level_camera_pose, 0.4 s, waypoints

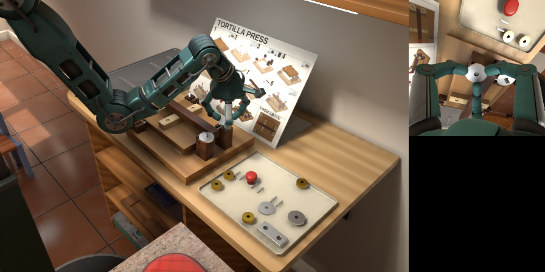R 53 602 843, 0 100 0, -85 -1 -53, 34, tips 0 -27 136, 21 12 137, -22 13 136. Base. Camera 723, -1 61 79, 100 1 0
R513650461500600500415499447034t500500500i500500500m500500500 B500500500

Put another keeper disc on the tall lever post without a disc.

R513652461500600500415500447019t500506497i492494495m508494495
